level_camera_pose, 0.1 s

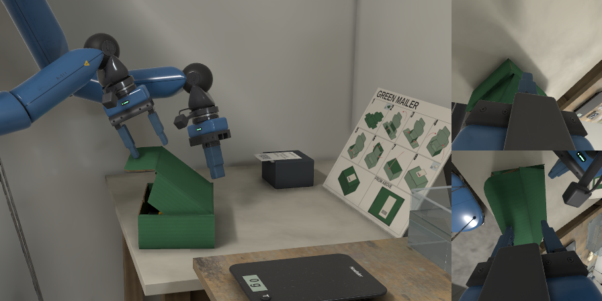R -165 338 1458, 42 91 2, 91 -42 3, 59. L -18 426 1555, 22 95 -22, 65 -31 -70, 0. Base. Camera 1379, 0 23 97, 100 0 0
R459584615542591502591458503059 L495606639522595478565469430000 B500500500

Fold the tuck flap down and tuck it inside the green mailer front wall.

R459585614542591502591458503059 L498609631506595468571474435000
